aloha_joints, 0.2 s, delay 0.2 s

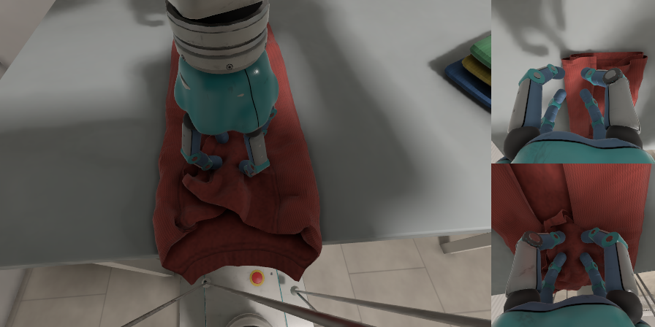R joints 85 19 -100 109 -105 67 84, 288 -15 18, 0 -1 -100, -89 -46 1, 34, tips 0 -24 123, 24 0 123, 0 24 123, -24 0 123. L joints 79 18 -73 58 -104 77 5, 567 42 82, 13 -6 -99, 62 -77 12, 34, tips 0 24 123, 24 0 123, 0 -24 123, -24 0 123. Torso joints 461. Base. Head -8 60. Camera 143 -9 236, 49 -7 -87, -14 -99 0
[1.380, 0.315, -1.277, 1.018, -1.807, 1.336, 0.084, 0.27, 0.000, 0.024, 0.123, 0.024, 0.000, 0.123, 0.000, -0.024, 0.123, -0.024, 0.000, 0.123, 1.487, 0.325, -1.741, 1.910, -1.826, 1.172, 1.458, 0.27, 0.000, -0.024, 0.123, 0.024, 0.000, 0.123, 0.000, 0.024, 0.123, -0.024, 0.000, 0.123, 0.461, 0.000, 0.000, 0.000, -0.138, 1.048]

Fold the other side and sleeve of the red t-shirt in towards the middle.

[1.380, 0.314, -1.277, 1.017, -1.807, 1.336, 0.084, 0.27, 0.000, 0.024, 0.123, 0.024, 0.000, 0.123, 0.000, -0.024, 0.123, -0.024, 0.000, 0.123, 1.484, 0.325, -1.745, 1.909, -1.828, 1.172, 1.459, 0.24, 0.000, -0.022, 0.122, 0.019, 0.000, 0.122, 0.000, 0.019, 0.122, -0.019, 0.000, 0.122, 0.460, 0.000, 0.000, 0.000, -0.137, 1.046]
